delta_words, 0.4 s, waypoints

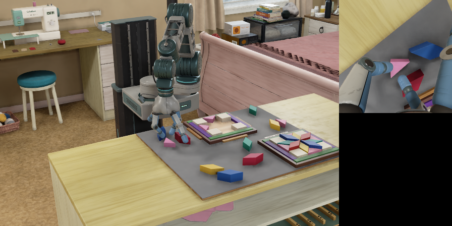R -32 758 1629, 0 100 1, 83 0 56, 21, tips 0 -20 157, 124 0 138, 0 20 157, -124 0 138. Base. Camera 825, -1 38 92, 100 3 0

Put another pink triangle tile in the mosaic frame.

R down 23 near 1 tipaway 0 open 1t500500500i499500501m500500500r501500501 B500500500
